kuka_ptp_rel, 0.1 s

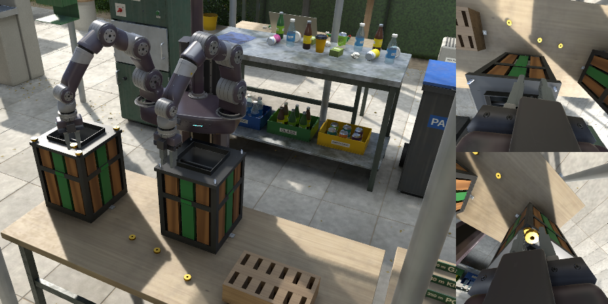R joints 29 16 31 94 0 39 -69, 397 -372 415, 0 0 -100, 64 -77 0, 29. L joints -22 9 43 86 0 42 7, 416 45 424, 0 -1 -100, -25 -97 0, 32. Torso joints 774. Base. Camera 1723 624 1323, -83 -22 -51, -27 96 2

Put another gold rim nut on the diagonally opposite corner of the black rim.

R: PTP_REL {A1 0.08, A2 0.09, A3 -0.01, A4 -0.08, A5 0.05, A6 0.02, A7 -0.12}
R: GRIP(0.1)
L: PTP_REL {A1 -0.09, A2 0.05, A3 -0.02, A4 -0.06, A5 -0.05, A6 0.04, A7 0.12}
SET_base({forward 1.5, left -26.2, turn_left -2.02})
